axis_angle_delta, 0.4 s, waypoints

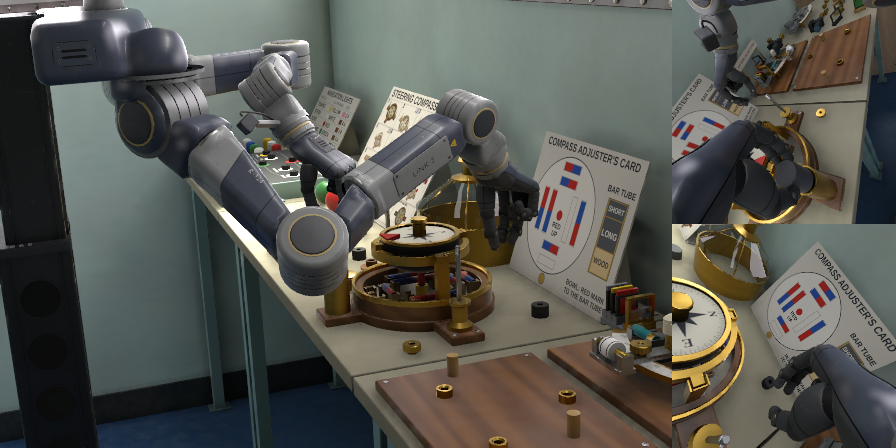R 573 -250 150, 0 -1 -100, 81 58 0, 21, tips 15 29 124, 23 65 126, 6 65 125, -10 40 66, -22 39 60. L 345 -97 174, 0 0 -100, -71 70 0, 27, tips 15 -25 124, 24 -68 126, 6 -68 126, -10 -43 56, -22 -41 51. Base. Camera -53 -1599 588, 25 93 -26, 96 -28 -6

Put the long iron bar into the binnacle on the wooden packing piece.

right position: 0.0 0.0 0.0; gripper: 2.1; thumb: 0.0 0.0 0.0; index: 0.0 0.0 0.0; ring: 0.0 0.0 0.0; little: 0.0 0.0 0.0
left position: 0.1 -0.1 -0.6; rotation: 0.74 -0.67 0.01 1.0; gripper: 1.2; thumb: 0.2 -2.3 -0.7; index: -0.2 1.2 -0.3; middle: 0.0 1.1 -0.4; ring: 0.0 0.1 0.0; little: 0.0 0.0 0.1
base: 0.0 0.0 0.0
